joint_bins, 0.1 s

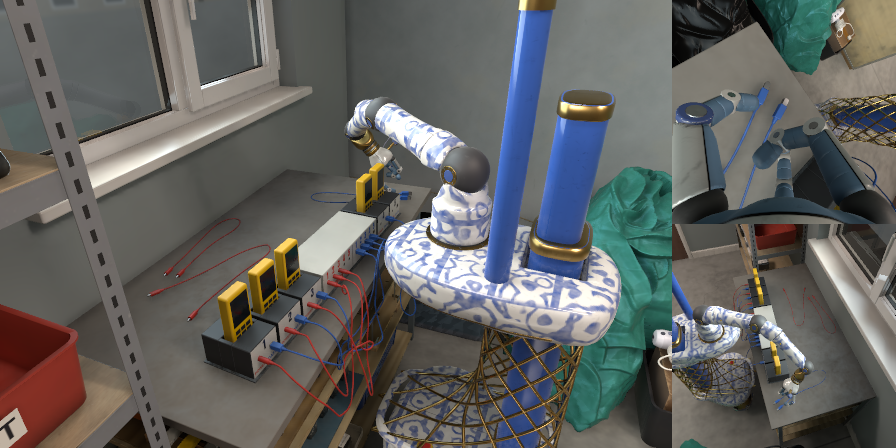R joints 30 74 -27 51 -10 77 -158, 385 -467 830, -60 -24 -76, -47 88 9, 54, tips 0 -39 139, -18 -10 95, -39 23 147. Torso joints 528. Base. Camera -155 1043 1501, 42 -78 -47, -89 -46 -4

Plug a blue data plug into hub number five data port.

128 128 128 128 128 128 128 96 128 128 128 128 128 128 128 128 128 128 133 127 128
